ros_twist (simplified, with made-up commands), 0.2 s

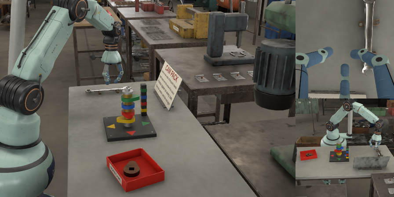R 309 434 85, -5 -9 -99, 58 81 -10, 35, tips 0 -34 146, 19 10 147, -18 11 147. Base. Camera 186 -1155 640, 17 91 -38, 98 -19 0

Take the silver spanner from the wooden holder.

twist: {linear: {x: -0.017, y: 0.186, z: -0.087}, angular: {x: -0.09, y: 0.02, z: 1.68}}
gripper: {position: 0.035}
thumb: {thumb_x: 0.000, thumb_y: 0.000, thumb_z: 0.000}
index: {index_x: 0.000, index_y: 0.000, index_z: 0.000}
middle: {middle_x: 0.000, middle_y: 0.000, middle_z: 0.000}
cmd_vel: {linear: {x: 0.000, y: 0.000}, angular: {z: 0.00}}
